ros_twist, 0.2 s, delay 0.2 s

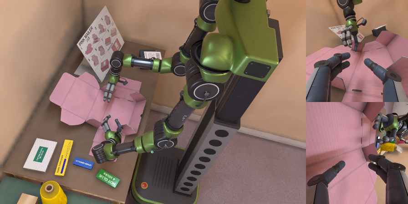R 486 -63 98, 3 75 -66, -7 66 75, 54, tips 0 -37 146, 12 34 147, -12 34 147. L 421 68 95, 32 -95 -7, -85 -25 -47, 33, tips 0 26 145, 12 -24 147, -12 -24 147. Base. Camera 213 877 1372, 1 -62 -79, -97 -20 14

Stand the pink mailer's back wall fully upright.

right_twist: {linear: {x: 0.072, y: -0.102, z: -0.045}, angular: {x: 0.44, y: -0.17, z: -0.05}}
right_gripper: {position: 0.053}
right_thumb: {thumb_x: 0.000, thumb_y: 0.000, thumb_z: 0.000}
right_index: {index_x: 0.000, index_y: 0.000, index_z: 0.000}
right_middle: {middle_x: 0.000, middle_y: 0.000, middle_z: 0.000}
left_twist: {linear: {x: 0.000, y: 0.000, z: 0.000}, angular: {x: 0.00, y: 0.00, z: 0.00}}
left_gripper: {position: 0.034}
left_thumb: {thumb_x: 0.000, thumb_y: 0.000, thumb_z: 0.000}
left_index: {index_x: 0.000, index_y: 0.000, index_z: 0.000}
left_middle: {middle_x: 0.000, middle_y: 0.000, middle_z: 0.000}
cmd_vel: {linear: {x: 0.000, y: 0.000}, angular: {z: 0.00}}
